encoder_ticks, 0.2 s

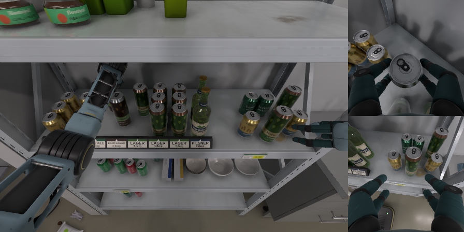R joints -7 35 44 137 60 -99 87, 417 -403 207, 70 9 -71, 14 -99 0, 75, tips 19 -46 131, 19 46 131, -19 46 131, -19 -45 131. L joints 63 4 -19 49 -16 -83 143, 729 304 154, 49 49 -72, 71 -71 0, 54, tips 19 34 130, 19 -36 131, -19 -36 131, -19 35 131. Torso joints 934. Base. Head 0 45. Camera 137 -1 556, 70 0 -71, 0 -100 0
1970,2446,2552,3608,2728,924,3036,75,19,-46,131,19,46,131,-19,46,131,-19,-45,131,2763,2099,1834,2606,1870,1104,3674,54,19,34,130,19,-36,131,-19,-36,131,-19,35,131,934,0,0,2048,2048,2561

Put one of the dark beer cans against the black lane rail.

1969,2445,2554,3608,2729,923,3035,75,19,-46,131,19,45,131,-19,46,131,-19,-45,131,2762,2099,1834,2613,1870,1100,3673,39,19,16,126,19,-8,123,-19,-7,123,-19,6,123,934,0,0,2048,2048,2560
